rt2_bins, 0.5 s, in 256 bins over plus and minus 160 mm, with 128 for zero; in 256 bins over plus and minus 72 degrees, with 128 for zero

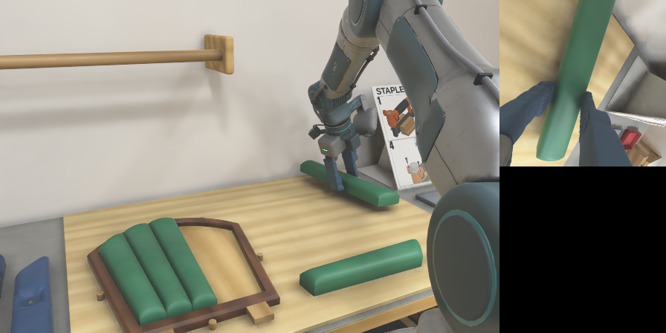R 779 -137 64, 25 -37 -90, 46 -77 44, 48. Base. Camera -205 245 446, 94 -11 -34, -11 -99 0

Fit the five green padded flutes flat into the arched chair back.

0 96 172 162 121 122 171 145 128 128 128
